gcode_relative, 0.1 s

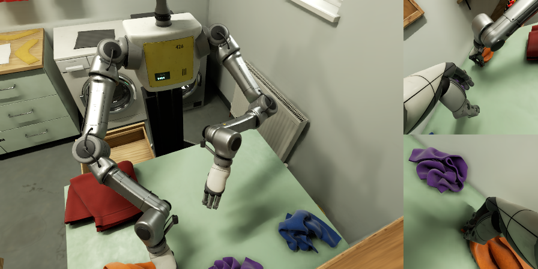R 807 -245 817, 0 0 -100, 100 9 0, 0, tips 16 37 135, 26 50 134, 8 52 136, -11 52 132. L 659 -33 973, 0 0 -100, -77 64 0, 50, tips 13 -18 134, 24 -84 135, 7 -83 136, -11 -84 131. Base. Camera 978 -244 1748, -59 29 -75, 39 92 5

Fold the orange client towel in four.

T2 G91 G1 X0.0 Y0.0 Z0.0 A0.0 B0.0 C0.0 S49.9
